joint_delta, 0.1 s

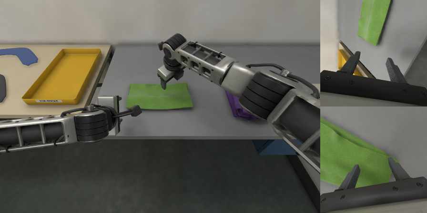R joints 70 2 -71 43 50 -71 -1, 642 -46 873, 36 0 -93, 62 -74 24, 72. L joints 55 46 -86 123 8 -78 -4, 466 146 889, 76 0 -65, -65 0 -76, 66. Torso joints 432. Base. Head 0 49. Camera 118 0 1302, 66 0 -75, 0 -100 0

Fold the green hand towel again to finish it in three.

R494491512501488496576504 L457507474545391467540503 B500500500 E499499
